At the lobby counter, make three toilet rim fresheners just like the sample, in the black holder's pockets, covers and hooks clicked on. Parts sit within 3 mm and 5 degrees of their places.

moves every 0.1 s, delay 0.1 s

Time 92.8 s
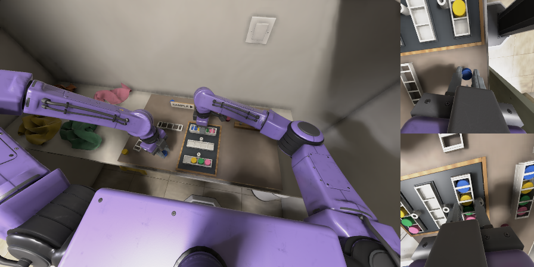C558 R504648345500600501519499598035e575590300 L462643310517598492455501411026e397531290 E509559

R499508500e498506499 L559490496499481499500
R499503500e500504499 L553495491500482499500
R499502500 L539501488500486499500
L526505488500490499500
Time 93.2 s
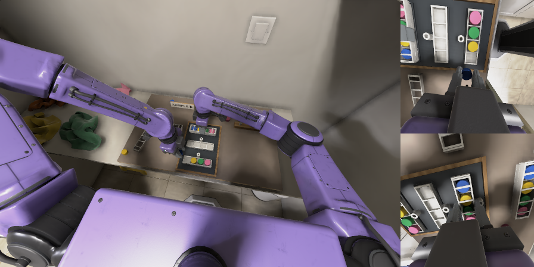C558 R504647344500600501519499598035e574590299 L481639308518598496475500403026e415523295 E509559

L514505490500494499500
L506504493
L502502496
hold
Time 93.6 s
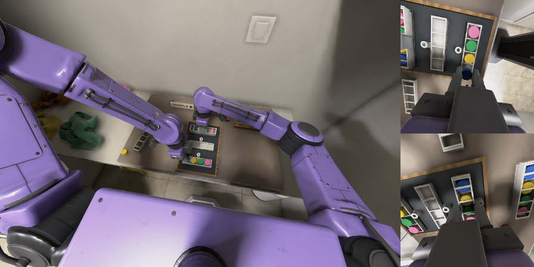C558 R504647344500600501519499598035e574590299 L486640304518598497482500402026e426519295 E509559

hold
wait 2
R499499500 L501503500
R499497500 L503506499
R499496500 L503510499
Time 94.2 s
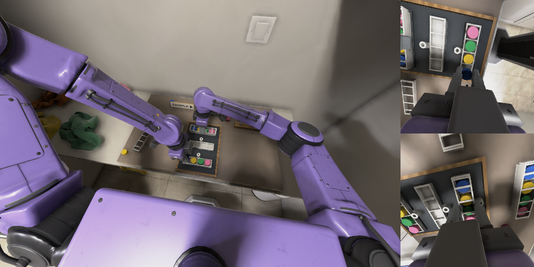C558 R504647344500600500519500598035e574590299 L486641304519598497482500402026e427519295 E509559

L502513499
L500515500
L499514500
L500511500500499500500
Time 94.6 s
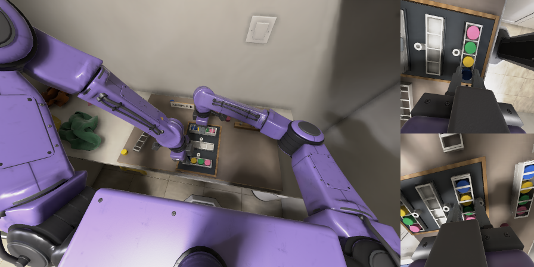C559 R504646344501600500519500598035e574589299 L487645303519598497482500402026e432520297 E509559

L500508500500499500508
hold
hold
hold
